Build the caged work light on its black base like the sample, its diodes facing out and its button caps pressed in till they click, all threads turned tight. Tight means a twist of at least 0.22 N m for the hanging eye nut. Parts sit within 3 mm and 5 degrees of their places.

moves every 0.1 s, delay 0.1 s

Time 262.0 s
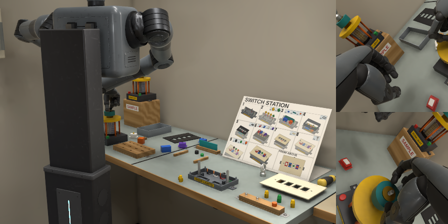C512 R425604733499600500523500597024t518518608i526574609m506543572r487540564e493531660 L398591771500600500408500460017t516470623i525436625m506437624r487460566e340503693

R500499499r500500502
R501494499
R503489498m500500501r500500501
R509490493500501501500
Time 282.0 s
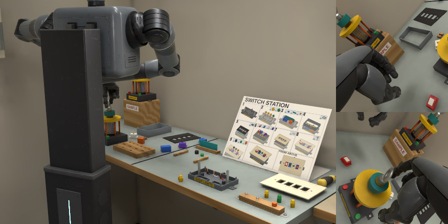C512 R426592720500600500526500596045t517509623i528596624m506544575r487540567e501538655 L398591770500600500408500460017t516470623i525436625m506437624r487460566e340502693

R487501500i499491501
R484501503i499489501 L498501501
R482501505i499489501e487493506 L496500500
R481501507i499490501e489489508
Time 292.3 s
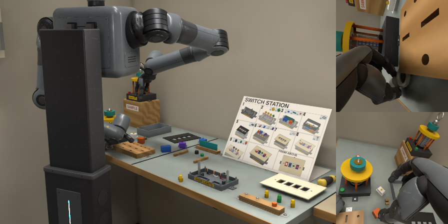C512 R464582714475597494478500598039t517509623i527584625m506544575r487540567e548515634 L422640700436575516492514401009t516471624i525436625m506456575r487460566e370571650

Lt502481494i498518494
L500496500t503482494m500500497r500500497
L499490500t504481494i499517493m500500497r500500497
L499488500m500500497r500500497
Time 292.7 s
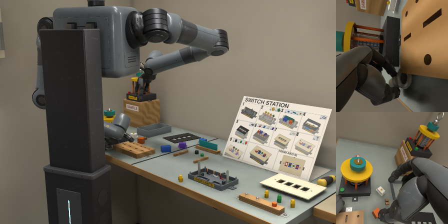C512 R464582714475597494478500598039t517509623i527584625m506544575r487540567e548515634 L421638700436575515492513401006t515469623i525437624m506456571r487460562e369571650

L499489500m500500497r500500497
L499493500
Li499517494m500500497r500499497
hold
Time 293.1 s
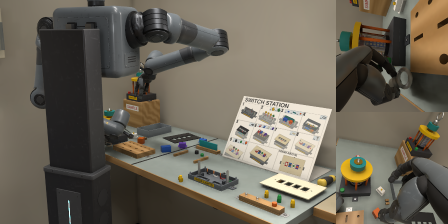C512 R464582714475597494478500598039t517509623i527584625m506544575r487540567e548515634 L421635700436575515492513401006t515470623i525438624m506456568r487459559e367570650

Lt505481494m500500497r500499498
L501499501
L500491502501500496500e492497503
L499482504502499491500m500499498r500499499e483494502
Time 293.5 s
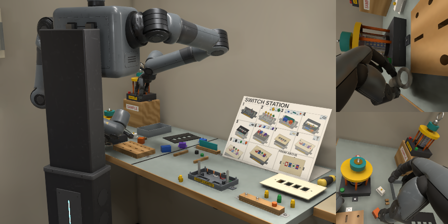C512 R464582714475597494478500598039t517509623i527584625m506544575r487540567e548515634 L421634701437576516492514401007t515470623i525438624m506456565r487459557e366570651

L497471507502497485500e476491498
L496462510503495480500e470489495
L496457510505495477500e469488494
L496457510506495477500e471487492
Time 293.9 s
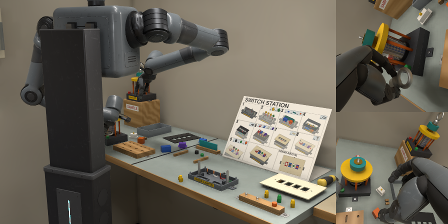C512 R464582714475597494478500598039t517509623i527584625m506544575r487540567e548515634 L421619704461590517503520402007t515470623i525438624m506455563r486458557e354565649

L496459510505493478500e476488491
L497463510504492479500e481490490
L498470511503491479500e486492489
L498476512502489479500e491495488
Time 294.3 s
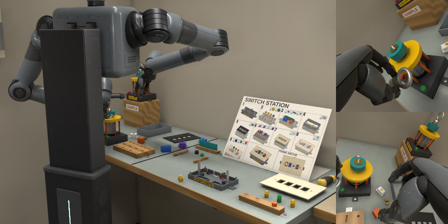C512 R464582714475597494478500598039t517509623i527584625m506544575r487540567e548515634 L421603709491598519522521405007t515470623i525438624m506455563r486458556e345560644

L498481512500488480500e495498488
L498484511499488480500
L499487511500488479500
L499490511500488479500t506481494
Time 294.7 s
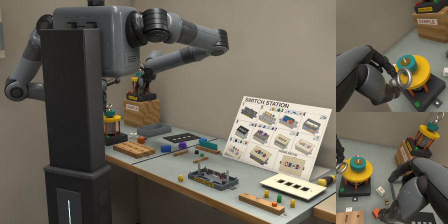C512 R464582714475597494478500598039t517509623i527584625m506544575r487540567e548515634 L421596714519596520544510411007t515470623i525438624m506455563r486458556e344560638

L499492511500489479500
L499493511501490479500
L500494511503490479500e500500483
L500496511504490479500e500499483
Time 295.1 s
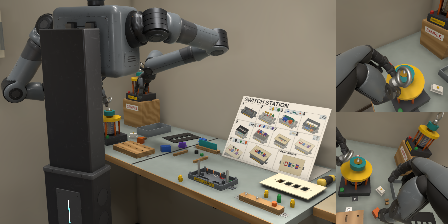C512 R464582714475597494478500598039t517509623i527584625m506544575r487540567e548515634 L422592719545585526558494419007t517470623i525438624m506455563r486458556e344560631

L500498511505491479500
L500499511506491479500
L499501512508491479500
L499503513509492480500
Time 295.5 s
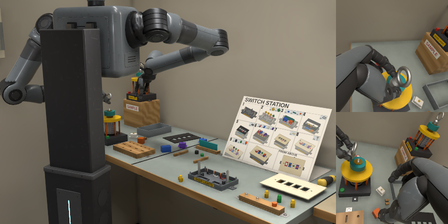C512 R464582714475597494478500598039t517509623i527584625m506544575r487540567e548515634 L423591725565564540565480426007t517470623i525438624m506455563r486458556e347561621

L499507512509493482500
L499510511509493484500
L498511508507495488500
L498510505504497493500
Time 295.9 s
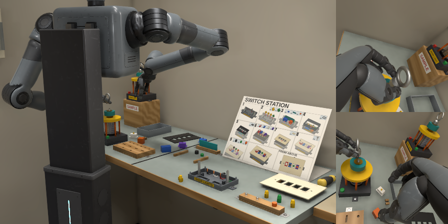C512 R464582714475597494478500598039t517509623i527584625m506544575r487540567e548515634 L423594731574541553566473430007t517470623i525438624m506455563r486458556e357564612

L499506503502498496500e507502497
L499502501e501501500
Le499500500
hold
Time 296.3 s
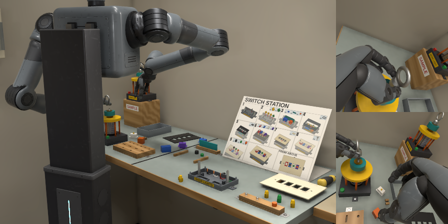C512 R464582714475597494478500598039t517509623i527584625m506544575r487540567e548515634 L422595732574538555566472430007t517470623i525438624m506455563r486458556e358564611

hold
L502501499499500503500
L503503499498500505500
L504503499499500507500
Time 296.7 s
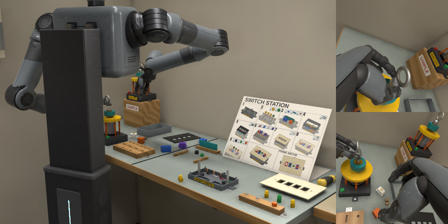C512 R464582714475597494478500598039t517509623i527584625m506544575r487540567e548515634 L423596731573541555567473431007t517470623i525438624m506455563r486458556e358564612

L503503499499500507500
L503504499499500505500
L502505500499500503500
L501503500500500502500
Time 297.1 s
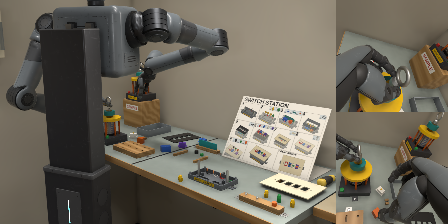C512 R464582714475597494478500598039t517509623i527584625m506544575r487540567e548515634 L424598731569548554569478431007t517470623i525438624m506455563r486458556e359565614

hold
hold
L499501500
L498502500501500500500
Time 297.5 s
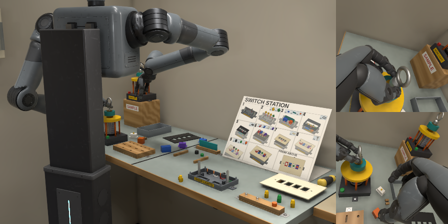C512 R464582714475597494478500598039t517509623i527584625m506544575r487540567e548515634 L424599731569548554569479431007t517470623i525438624m506455563r486458556e359565614

L499503500
L500503500
L500503500
hold
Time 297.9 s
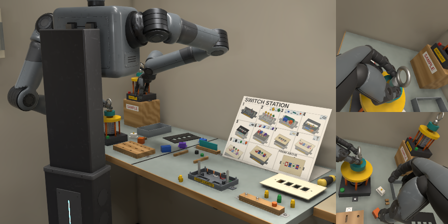C512 R464582714475597494478500598039t517509623i527584625m506544575r487540567e548515634 L424600731569548555569479431007t517470623i525438624m506455563r486458556e360565613

L500501499
hold
hold
hold
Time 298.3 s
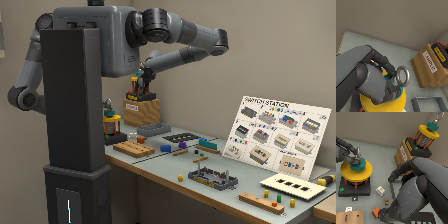C512 R464582714475597494478500598039t517509623i527584625m506544575r487540567e548515634 L424601731569548555569479431007t517470623i525438624m506455563r486458556e360565613

L500501500500500502500t503480494
L500502500500501503500
L500502501500505502500
L499501501500509501500
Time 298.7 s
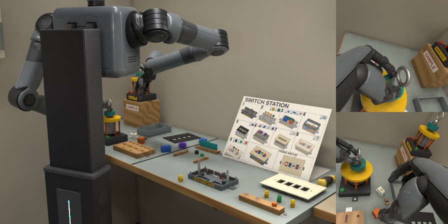C512 R464582714475597494478500598039t517509623i527584625m506544575r487540567e548515634 L424601731569550553568482429007t517469623i525437624m506455563r486458556e359565614

L499500502500512500500
L499500503500514500500
L499500503500515500500e466485524
L500500503500515500500
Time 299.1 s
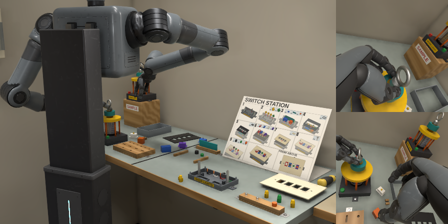C512 R464582714475597494478500598039t517509623i527584625m506544575r487540567e548515634 L423601731578550538552482417007t517469623i525437624m506455563r486458556e346561622

L500500503499516500500
L501500503499516500500
L501500503500515500500
L501500503500515500500
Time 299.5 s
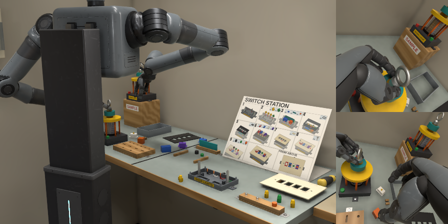C512 R463582714475597494478500598039t517509623i527584625m506544575r487540567e548515634 L423601732585550518531481407007t516469623i525437624m506455563r486458556e334552634

L502500503500515500500
L502500503500514500500
L502499503500511500500
L502499502500507500500
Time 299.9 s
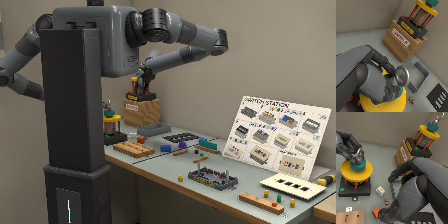C512 R463582714475597494478500598039t517509623i527584625m506544575r487540567e548515634 L423601732587550501512481403007t516469623i525438624m506455563r486458556e328543645

R501500500500500501500 L502499501500504500500
hold
hold
hold
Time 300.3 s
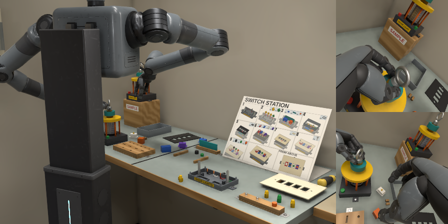C512 R464582714474597494478500598039t517509623i527584625m506544575r487540567e548515634 L423601732587550498508481402007t516469623i525438624m506455563r486458556e327542648

L501500500t502490497i499509497
L500500500t501500500i500501500
Lt500501500i500499500
Lt500501500i500498500
Lt500501500i500498500
Lt500502500i500497500
Lt501510500i501492500m500501504r500501504
L499499500t501510500i501492500m500500506r500502506
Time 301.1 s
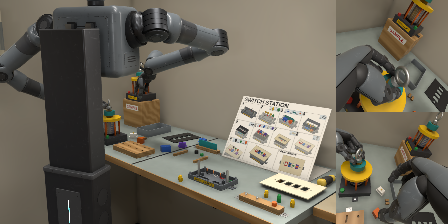C512 R464582714474597494478500598039t517509623i527584625m506544575r487540567e548515634 L423601732587550498509481402012t516473624i525434625m506455563r486458557e327542648

L492495500t501507500m500500506r500502508
L484491500m500500506
L478487501i500499500m500500505r500500504
R498500500500501499500 L473486504m500501504
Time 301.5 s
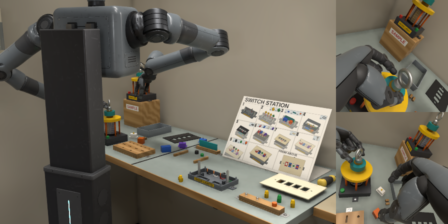C512 R464582714474596494478500598039t517509623i527584625m506544575r487540567e548515634 L418599732587550498509481402024t517481624i526427625m506456571r487460565e324536646

R489499503500504497500 L469485511m500500503
R478498507501508496500 L466485518501500500500r500500501
R467498511501513493500e473512528 L464486523
R460497514501516491500 L464487524
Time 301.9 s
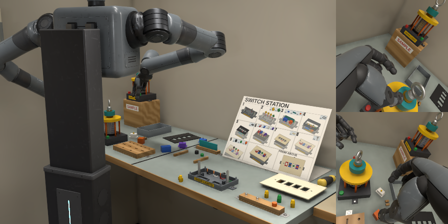C512 R458581716479598497487500599039t517509623i527584625m506544575r487540567e541519641 L404592738587550498509481402024t517482624i526426625m506456575r487460566e319526648

R456496515501516491500 L467488521
R457497514500516491500 L472490517e498488507
R460496513500516491500 L481493512
R464497511499514492500e446499526 L488495507
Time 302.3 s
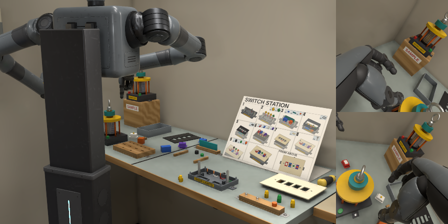C512 R439580722492600500512501599039t517509623i527584625m506544575r487540567e519523657 L390587747587550498509481402024t517482624i526426625m506456575r487460567e318520651

R474497508499510494500e458497517 L495497503
R484498505500507496500e473498509 L499499501
R493499502
hold
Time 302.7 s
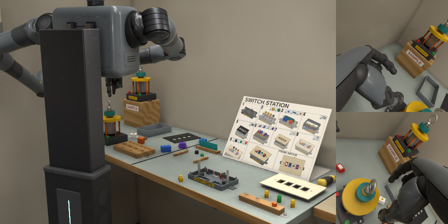C512 R429579725500600500526500597039t517509623i527584625m506544575r487540567e505522662 L388586748587550499509481402024t517482624i526426625m506456575r487460567e318519651

hold
R500500500
hold
R499502500
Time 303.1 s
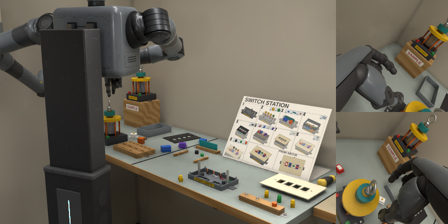C512 R429579725500600500526500597039t517509623i527584625m506544575r487540567e505522662 L388586748587550499509482402024t517482624i526426625m506456575r487460567e318519651

R500510500
R500519499
R499525499
R498525498
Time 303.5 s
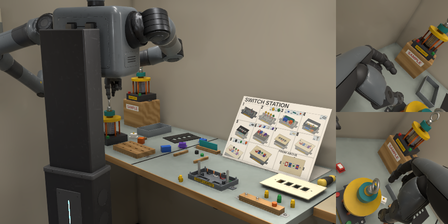C512 R429585725500600500526500597039t517509623i527584625m506544575r487540567e504525661 L388586748587550499509482402024t517482624i526426625m506456575r487460567e318519651

R495518496
R493509494
R495503492e499500500
R498501490e502498500
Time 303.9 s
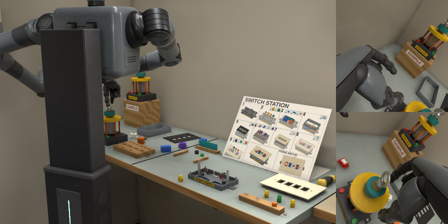C512 R427592723500600500526500597039t517509623i527584625m506544575r487540567e502528660 L388586748587550499509481402024t517482624i526426625m506456575r487460567e318519651

R497500490
R494500491
R490500494i500497500
R486500496i500495500
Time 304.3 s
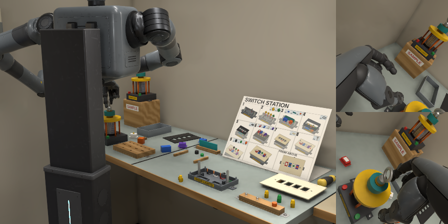C512 R426592720500600500527500596041t517509623i527588625m506544575r487540567e501528660 L389586748587550499509481402024t517482624i526426625m506456575r487460567e318519652

R484499499i500494500
R482499502i500494501 L497500499
R481500506
R488500512 L495502501
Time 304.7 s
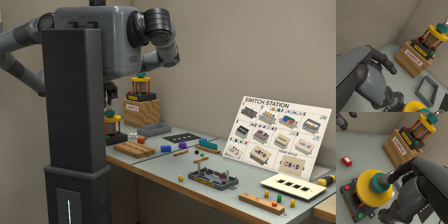C512 R422592720499600500527500596036t517509623i526578625m506544575r487540567e497529660 L389586748586550499509482402024t517482624i526426625m506456575r487460567e318519651

R497501514i501505500
R506501513 L503500502
R512500509i501506500
R515500507i501507500 L505499500
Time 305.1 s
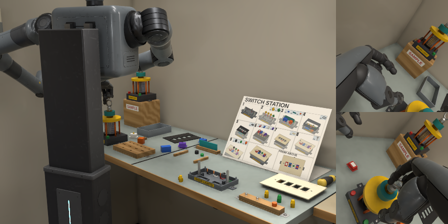C512 R419592725500600500525500597037t517509623i527580625m506544575r487540567e495528661 L387586748587550499509481402024t517482624i526426625m506456575r487460567e318519651

R516500504
R514500500i501504499 L501500500500501500500
R512500496e511498500
R511500494 L500499500500500500500
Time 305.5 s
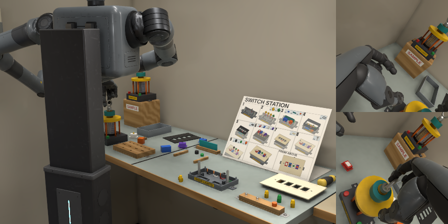C512 R424592725500600500525500597040t517509623i527587625m506544575r487540567e500528661 L388586748587550498508481402024t517482624i526426625m506456575r487460567e318519652

R508500493i500499500
R505500494i500497500 L500499498
R503500495i500496500
Ri500494501
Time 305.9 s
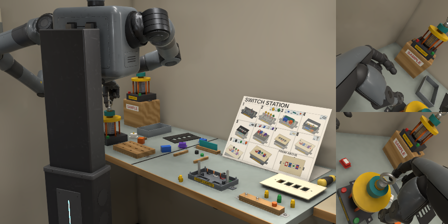C512 R426592723500600500525500597041t517509623i527589624m506544575r487540567e502528660 L388586748587550498508481402024t517482624i526426625m506456575r487460567e318519652

Ri499493501
R501499498i499492501
Ri499492500
Ri499492500
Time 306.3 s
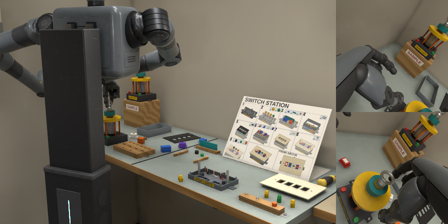C512 R426592723500600500526500597040t517509623i527587625m506544575r487540567e502528660 L388586748587550498508481402024t517482624i526426625m506456575r487460567e318519652

hold
Ri499493500
Ri499493500
Ri499493500
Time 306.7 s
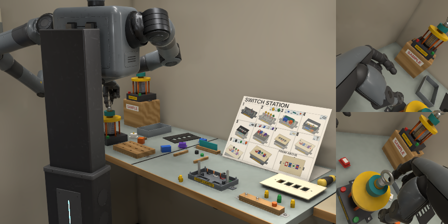C512 R427592723500600500526500597039t517509623i527585625m506544575r487540567e502528660 L388586748587550498508481402024t517482624i526426625m506456575r487460567e318519652

Ri499493500
hold
Ri499493499
hold
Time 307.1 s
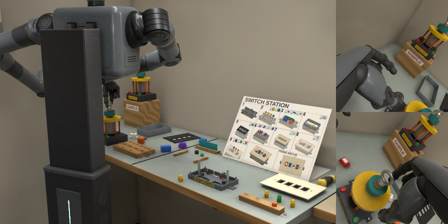C512 R427592723500600500526500597039t517509623i527584625m506544575r487540567e502528660 L388586748587550498508481402024t517482624i526426625m506456575r487460567e318519652

hold
hold
R498499493
R496499489
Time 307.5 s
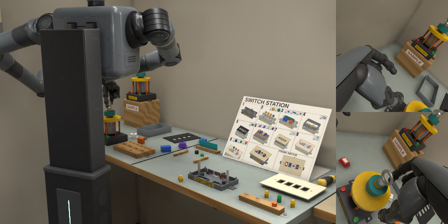C512 R427592723500600500526500597038t517509623i527583625m506544575r487540567e502528660 L388586748587550498509481402024t517482624i526426625m506456575r487460567e318519652

R492499489
R488499491i500494500 L500499499
R485500496i500495501
R485500502i500499501
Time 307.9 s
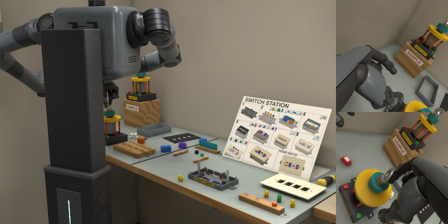C512 R424592719500600500527500596036t517509623i526579624m506544575r487540567e500529660 L389586748587550498508481402024t517482624i526426625m506456575r487460567e318519652

R488501508i500502501
R492501511i501505500
R499500512i501507500
R505500512i501508500
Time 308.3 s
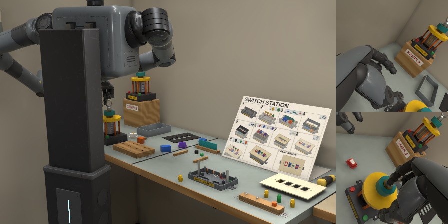C512 R419592722500600500526500597035t517509623i526577625m506544575r487540567e495529661 L388586748587550498509481402024t517482624i526426625m506456575r487460567e318519651

R510500511i501509500e502495502
R512500509i501508500
R514501505i501507499
R515501500
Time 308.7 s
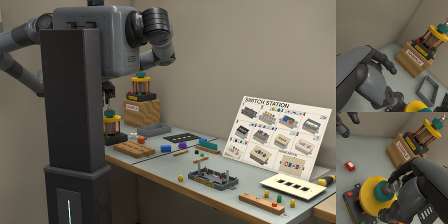C512 R422592726500600500525500597038t517509623i527584625m506544575r487540567e497528661 L388586748587550498509481402024t517482624i526426625m506456575r487460567e318519652

R513500495 L502499500
R511500492i500501500
R507500489 L501499499
R503500488i500497501
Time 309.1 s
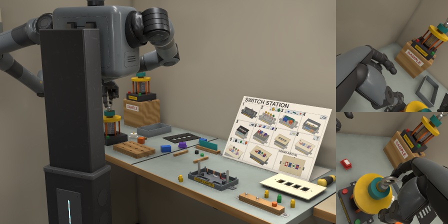C512 R426593724500600500525500597042t517509623i528590624m506544575r487540567e502528660 L388586748587550498509481402024t517482624i526426625m506456575r487460567e318519652

R497500489i500494501
R493500490i499492501
R489500492i499489501
R485500495i499487501
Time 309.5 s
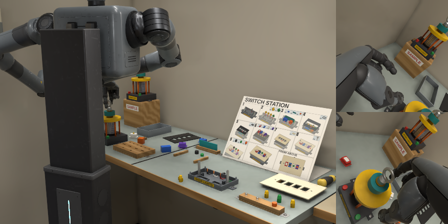C512 R426593721500600500527500596043t517509623i528593624m506544575r487540567e501529659 L389586749587550498508481402024t517482624i526426625m506456575r487460567e318519652

R482499499i499486500 L497500498
R480500502i499485500e486497504
R479500505i499486500 L494500499
R480499507 L493501500500499499500
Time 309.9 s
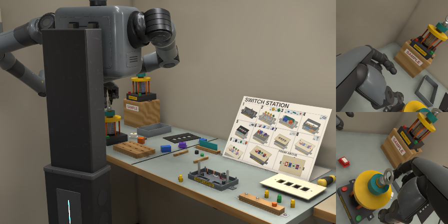C512 R425593723500600501530499595039t517509623i527585625m506544575r487540567e497529660 L390586748586550498508482402024t517482624i526426625m506456575r487460567e318519652

R483499507
R492500505i499490500
R504499502 L499499499
R514499499 L505498499500501501500
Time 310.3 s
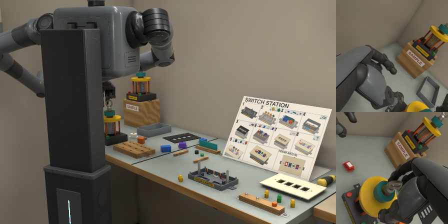C512 R420593726500600500526500596037t517509623i527580625m506544575r487540567e496528661 L386587748587549499510481402024t517482624i526426625m506456575r487460567e318519650

R518500496i500497500 L507498500500501501500
R515500493i500499500 L505499500
R509501491i500499500 L502500500
R504500487
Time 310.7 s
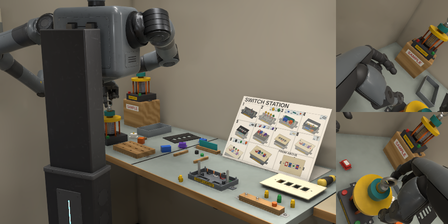C512 R426593725499600500525500597037t517509623i527581625m506544575r487540567e501528660 L388586749586550498509481402024t517482624i526426625m506456575r487460567e318519652

R500500486i500498500 L499499498
R496500487e498499501 L500498498
R491500489 L500498498
R486499493i500494500
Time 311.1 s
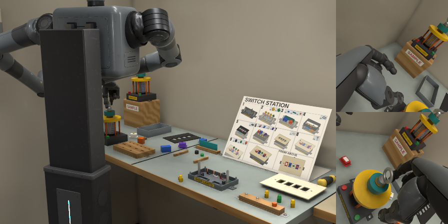C512 R426593721500600500526500596039t517509623i527585625m506544575r487540567e502529660 L389586748586550498508481402024t517482624i526426625m506456575r487460567e318519652

R484500499
R483500503 L496501500
R487500508 L496501500
R494500512i500504500
